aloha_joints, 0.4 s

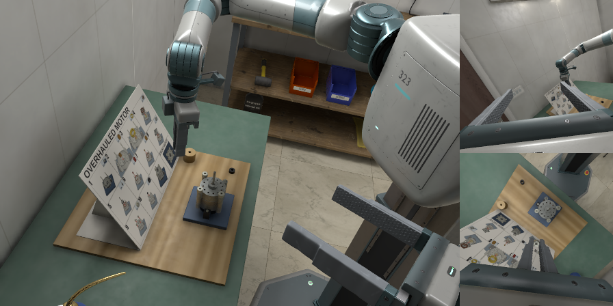R joints 78 58 -86 123 -99 88 -113, 496 -298 1067, 1 -1 -100, 3 100 -1, 15. L joints 30 27 24 143 -85 85 -15, 460 188 1391, 48 -87 -7, -85 -45 -27, 128. Torso joints 876. Base. Camera 730 433 1783, -34 -65 -68, -93 35 13
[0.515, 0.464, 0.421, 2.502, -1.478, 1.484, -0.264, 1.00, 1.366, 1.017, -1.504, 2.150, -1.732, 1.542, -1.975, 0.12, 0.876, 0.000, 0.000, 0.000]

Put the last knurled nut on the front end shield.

[0.515, 0.464, 0.421, 2.502, -1.479, 1.485, -0.264, 1.00, 1.269, 1.081, -1.600, 2.421, -1.888, 1.482, -2.352, 0.00, 0.876, 0.000, 0.000, 0.000]
